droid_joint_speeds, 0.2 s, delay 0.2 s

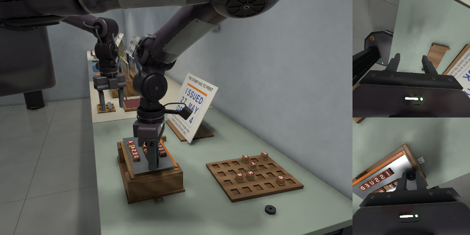R joints 95 50 -125 130 -64 -17 -145, 307 -188 851, 0 0 -100, -76 -65 0, 23. L joints 95 49 -111 114 -73 -4 53, 413 198 892, 0 0 -100, 98 -19 0, 60. Torso joints 751. Base. Camera -52 -665 1203, 63 69 -36, 73 -68 -1

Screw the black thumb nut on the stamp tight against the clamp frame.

[-0.17, 0.09, 0.22, 0.00, -0.14, -0.04, 1.91, 0.84, 0.01, 0.00, 0.01, 0.01, -0.01, 0.01, 0.01, 0.45, -0.006, 0.000, 0.000, 0.00]
